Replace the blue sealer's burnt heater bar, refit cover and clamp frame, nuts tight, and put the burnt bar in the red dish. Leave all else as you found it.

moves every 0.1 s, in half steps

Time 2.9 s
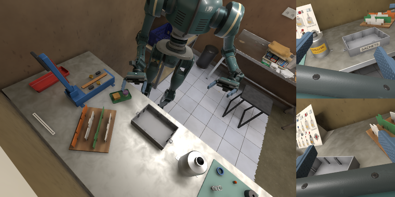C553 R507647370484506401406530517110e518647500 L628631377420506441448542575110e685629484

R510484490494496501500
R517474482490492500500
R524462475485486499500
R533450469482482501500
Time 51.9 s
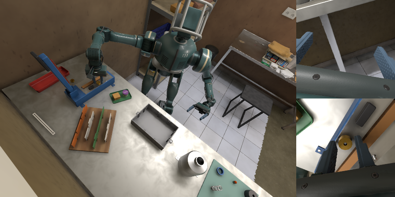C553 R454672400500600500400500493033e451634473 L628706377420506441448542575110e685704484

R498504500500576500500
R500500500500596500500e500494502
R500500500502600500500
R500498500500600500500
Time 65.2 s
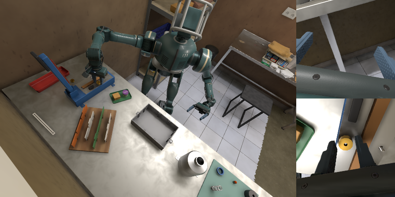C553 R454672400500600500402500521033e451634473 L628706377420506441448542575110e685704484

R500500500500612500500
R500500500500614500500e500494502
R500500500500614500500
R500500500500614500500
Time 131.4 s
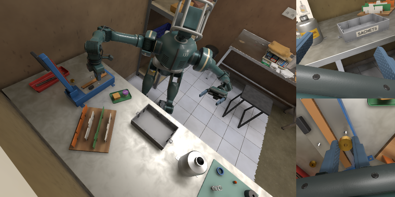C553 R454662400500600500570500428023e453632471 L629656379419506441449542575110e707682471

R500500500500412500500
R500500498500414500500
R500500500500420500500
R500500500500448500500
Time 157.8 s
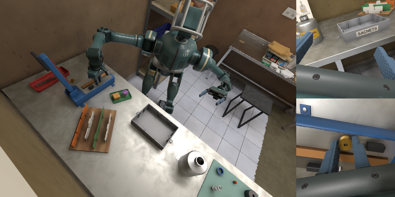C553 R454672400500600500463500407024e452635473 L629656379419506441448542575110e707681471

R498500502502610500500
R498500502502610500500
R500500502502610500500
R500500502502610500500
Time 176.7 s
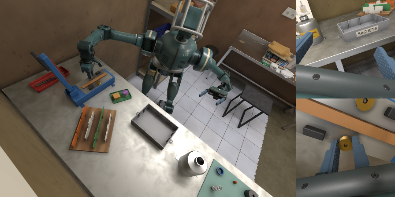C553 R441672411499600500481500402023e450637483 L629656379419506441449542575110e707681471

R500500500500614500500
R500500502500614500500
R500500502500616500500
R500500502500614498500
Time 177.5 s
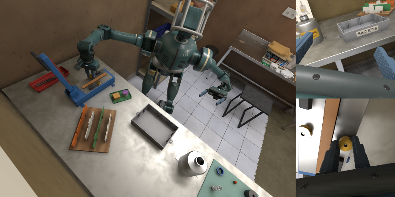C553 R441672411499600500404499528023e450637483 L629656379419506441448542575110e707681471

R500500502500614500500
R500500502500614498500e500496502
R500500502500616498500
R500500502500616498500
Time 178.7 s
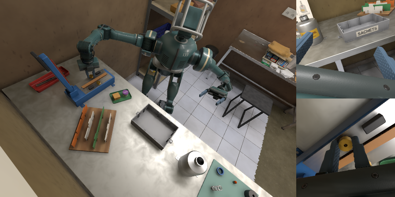C553 R441672411500600500589500545023e450636483 L629656379419506441449542575110e707681471

R500500500500568500500
R500500500500526500500
hold
hold
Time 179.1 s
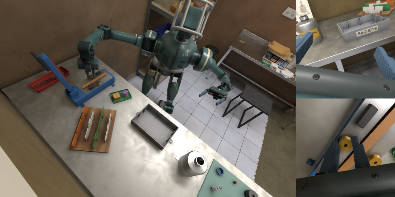C553 R441672411500600500599500515023e450637483 L629656379419506441449542575110e707681471

R500500500500452500510
R500500500500406500500e501496504
R500500500500386500500
R500498500500388500500
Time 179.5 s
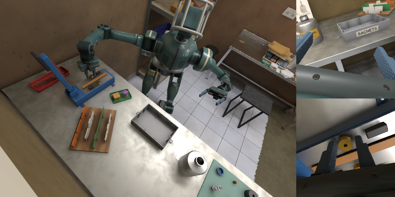C553 R441672411500600500570500571033e450636483 L629656379419506441449542575110e707681471

R500500500500386500500
R500500500500384500500
R500500500500386500500
R500500500498388500500e500496502
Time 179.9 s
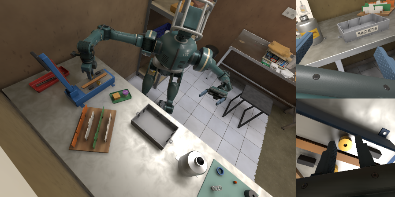C553 R441672411500600500494500600033e450637483 L629656379419506441448542575110e707681471

R500500500498386500500
R500498500500386500500
R500500500500384500500
R500500500500386500500
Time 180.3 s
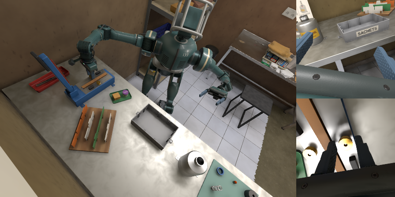C553 R441672411500600500422500562033e450637483 L629656379419506441448542575110e707681471

R500500500500386500500
R500500500500388500500e501498504
R500500500500386500500
R500500500500388500500
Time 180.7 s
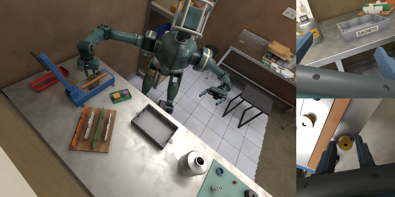C553 R441672411500600500400500495033e450637483 L629656379419506441449542575110e707681471

R500500500500386500500
R500500500500384500500
R500500500500386500500e500496502
R500500500500386500500
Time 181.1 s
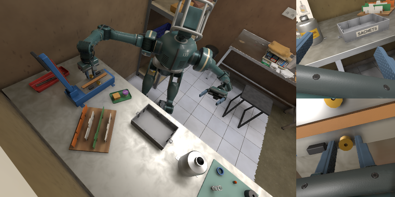C553 R441672411500600501445500416033e450637483 L629656379419506441449542575110e707681471

R500500500498386500500
R500500500500386500500
R500500500500388500500
R500500500500386500500
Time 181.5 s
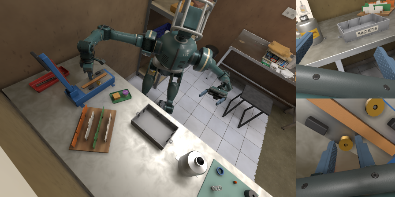C553 R441672411499600500515500401033e450637483 L629656379419506441448542575110e707681471

R500500500500386500500e501498504
R500500500500386500500
R500498500500386500500
R500500500500402500467
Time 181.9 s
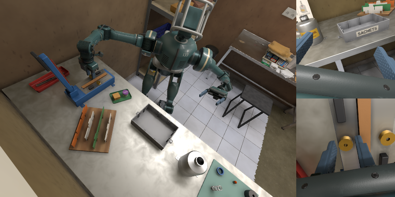C553 R441672411500600500588500453033e450637483 L629656379419506441448542575110e707681471

R500500500500478500500
R500500500500562500500
R500500500502606500500e502492500
R500500500502612500500
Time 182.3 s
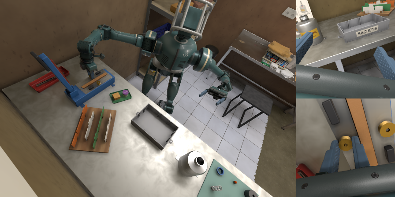C553 R441672411500600500561500420023e450637483 L629656379419506441448542575110e707682471

R500500500500614500500
R500500500500614500500
R500500500500612500500
R500500500500616500500
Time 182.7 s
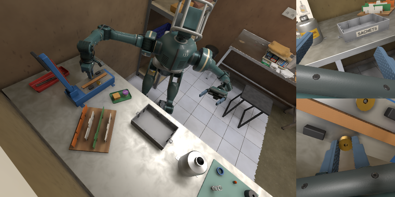C553 R441672411500600500493500400023e450637483 L629656379419506441449542575110e707682471

R500500500500616500500
R500500502500612500500e500492500
R500500502500614500500
R500500502500616500500
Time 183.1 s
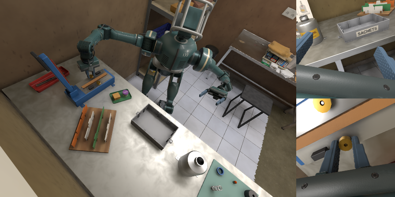C553 R441672411499600500415499448023e450636483 L629656379419506441449542575110e707681471

R500500502500614500500
R500500502500614500500
R500500502500614498500
R500500502500614498500
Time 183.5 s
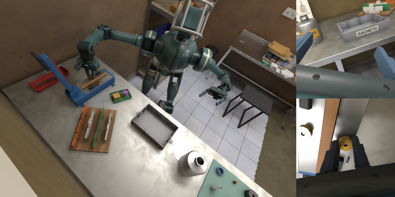C553 R441672411499600500404499527023e450637483 L629656379419506441448542575110e707682471

R500500502500614500500
R500500502500614498500e500494502
R500500502500614498500
R500500502500616498500
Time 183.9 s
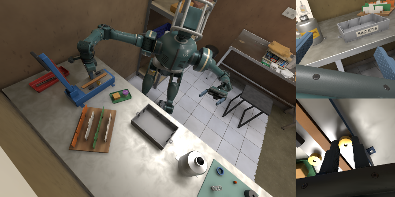C553 R441672411499600500446500584023e450636483 L629656379419506441449542575110e707681471

R500500502500616498500
R500500502500614498500
R500500502500614500500
R500500500500612500500
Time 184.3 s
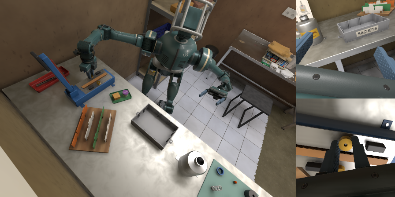C553 R441672411499600500537500593023e450637483 L629656379419506441449542575110e707681471

R500500500500614500500e501494504
R500500500500614500500
R500500500500614500500
R500500500500606500500
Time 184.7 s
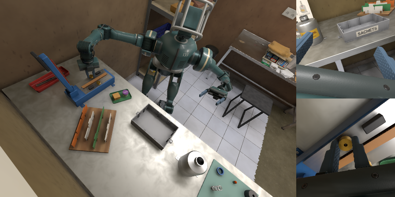C553 R441672411500600500593500536023e450636483 L629656379419506441449542575110e707681471

R500500500500568500500
R500500500500526500500
hold
hold
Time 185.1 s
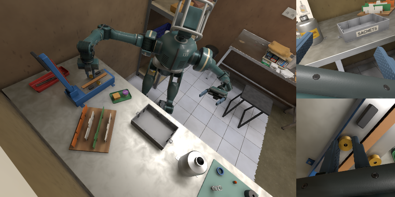C553 R441672411500600500599500516023e450636483 L629656379419506441448542575110e707681471

R500500500500454500510
R500500500500408500500
R500500500500388500500
R500500500500388500500e501498504
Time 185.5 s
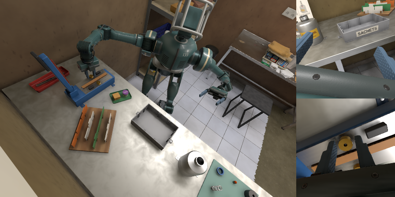C553 R441672411500600500570500572033e450637483 L629656379419506441448542575110e707681471

R500500500500388500500
R500500500500386500500
R500500500500386500500
R500500500500386500500
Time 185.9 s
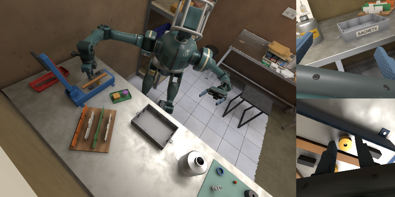C553 R441672411500600500495500600033e450637483 L629656379419506441448542575110e707681471

R500500500500386500500e501498504
R500500500500384500500
R500500500500386500500
R500500500500386500500
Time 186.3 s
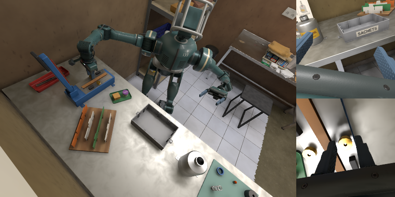C553 R441672411499600501422499563033e450637483 L629656379419506441448542575110e707681471

R500500500500386500500
R500500500500386500500e500496502
R500500500500386500500
R500498500500384498500
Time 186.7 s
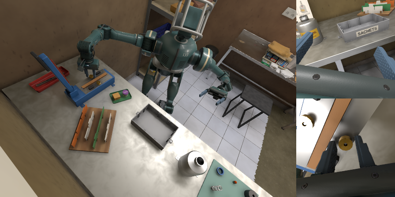C553 R441672411499600500401499483033e450636483 L629656379419506441449542575110e707681471

R500500500500388500500
R500500500500388500500
R500500500500388500500
R500500500500386500500
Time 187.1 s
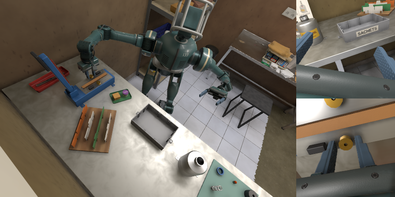C553 R441672411500600500437500422033e450637483 L629656379419506441449542575110e707681471

R500500500500388500500e501496504
R500500500500386500500
R500500500500386500500
R500500500500386500500
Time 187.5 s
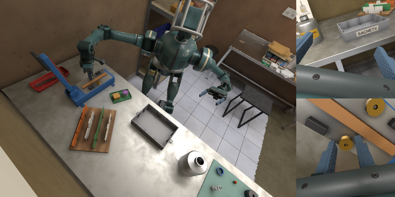C553 R441672411499600500525500403033e450637483 L629656379419506441449542575110e707681471

R500500500500386500500
R500500500500386500500
R500500500500386500500e500498502
R500500500500402500467
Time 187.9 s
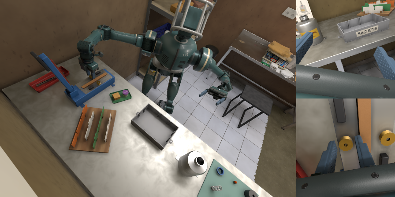C553 R441672411500600500588500453033e450637483 L629656379419506441449542575110e707681471

R500500500500478500500
R500500500500562500500
R500500500500606500500
R500500500500612500500
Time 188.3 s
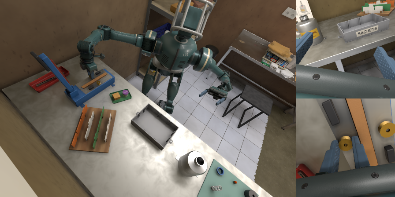C553 R441672411500600500561500420023e450637483 L629656379419506441448542575110e707681471

R500500500500614500500e500496502
R498500500500614500500
R498500500500614500500
R498500500500614500500
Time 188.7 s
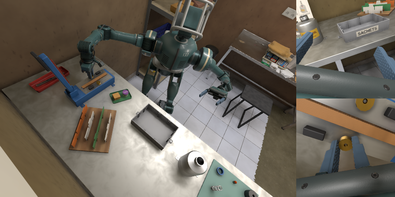C553 R441672411499600500482500402023e450637483 L629656379419506441448542575110e707681471

R498500500500614500500
R498500500500614500500e501496504
R498500502500614500500
R498500502500614500500
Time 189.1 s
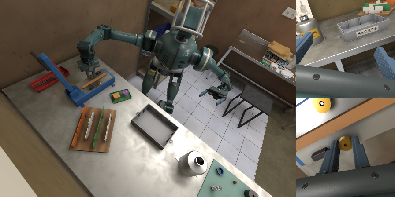C553 R441672411499600500415499448023e450637483 L629656379419506441448542575110e707681471

R498500502500612498500
R500500502500612498500
R500500502500614500500e501496504
R500500502502616500500
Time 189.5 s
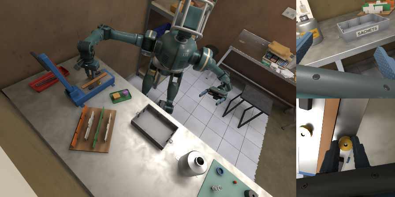C553 R441672411499600500404499528023e450637483 L629656379419506441448542575110e707681471

R500500502500612498500
R500500502500614498500
R500500502500612498500
R500500502500614498500
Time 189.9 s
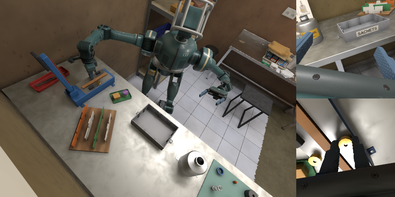C553 R440672411499600500456500590023e450637483 L629656379419506441448542575110e707681471

R500500502500614498500e501496504
R500500502500616498500
R502500502500612500500
R502500500500614500500
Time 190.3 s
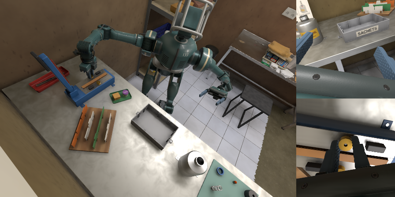C553 R440672411499600500537500593023e450636483 L628656379419506441449542575110e707681471

R500500500500614500500
R500500500500614500500
R500500500500614500500e501496506
R500500500500606500500
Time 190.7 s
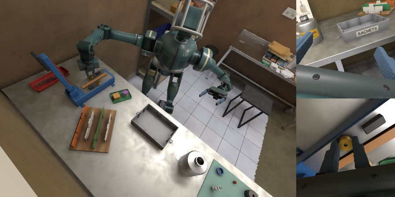C553 R441672411500600500593500536023e450636483 L629656379419506441449542575110e707681471

R500500500500568500500
R500500500500526500500
hold
hold
